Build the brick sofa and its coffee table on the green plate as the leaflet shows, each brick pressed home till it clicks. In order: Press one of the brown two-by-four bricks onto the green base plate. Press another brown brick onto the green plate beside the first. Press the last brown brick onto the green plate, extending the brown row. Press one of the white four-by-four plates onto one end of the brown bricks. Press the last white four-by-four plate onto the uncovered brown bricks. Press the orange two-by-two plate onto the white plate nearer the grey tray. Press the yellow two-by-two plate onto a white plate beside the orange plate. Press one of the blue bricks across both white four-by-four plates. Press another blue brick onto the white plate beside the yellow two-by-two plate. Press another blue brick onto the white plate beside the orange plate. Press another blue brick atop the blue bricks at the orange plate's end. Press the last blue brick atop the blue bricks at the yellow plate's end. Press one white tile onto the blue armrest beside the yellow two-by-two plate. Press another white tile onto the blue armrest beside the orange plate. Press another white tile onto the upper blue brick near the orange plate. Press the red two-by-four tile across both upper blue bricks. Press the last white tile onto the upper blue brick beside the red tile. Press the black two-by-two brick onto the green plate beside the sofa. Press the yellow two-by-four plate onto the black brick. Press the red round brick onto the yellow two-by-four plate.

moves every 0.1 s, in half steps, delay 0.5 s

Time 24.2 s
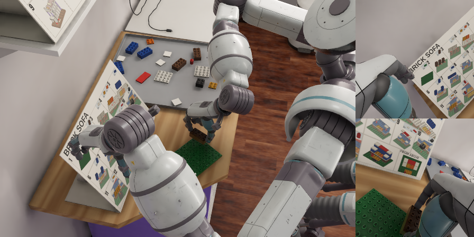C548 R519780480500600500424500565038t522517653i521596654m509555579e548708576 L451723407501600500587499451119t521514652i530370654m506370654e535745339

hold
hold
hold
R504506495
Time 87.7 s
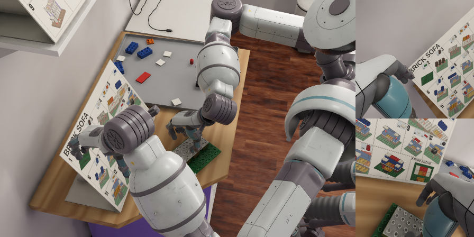C548 R505782473497600493425503566040t522517645i522600646m509554586e545720570 L451722407500600500587500451119t521514652i530370654m506370654e535745340

R476502608500484500500
R474500609501484502500
R473500607501484502500e572500579
R473500607502482499500e572498572
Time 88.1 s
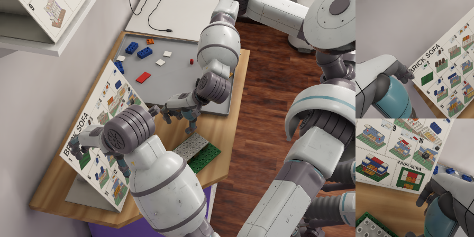C548 R500781493498600493417502556040t522517645i522599647m509554592e554710588 L451722407500600500587500451119t521514652i530370654m506370654e535745340

R473500607502482499500e575496568
R474500609501484502500e573502560
R476502608501484502500e574504557
R476502608500484500500e570506550
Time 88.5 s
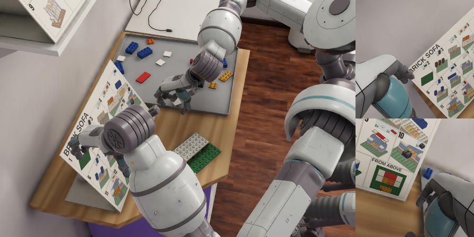C548 R495781515499600494411502546040t522517645i522599647m509555593e569714607 L451722407500600500587500451119t521514652i530370654m506370654e535745340

R473500607500484500500e567502545
R475504606501484502500e561508539
R473500607501484502500e555506533
R476500608501484502500e550506527
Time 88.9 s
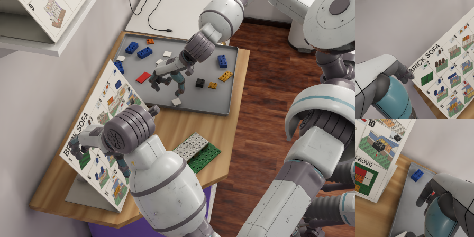C548 R490781538500600495406502535040t522517645i522599647m509555593e584713621 L451723407500600500587500451119t521514652i530370654m506370654e535745340

R473500607501484502500e542506522
R473500607501484502500e539508520
R476504608500484500500e532510516
R473500607501484502500e525506511
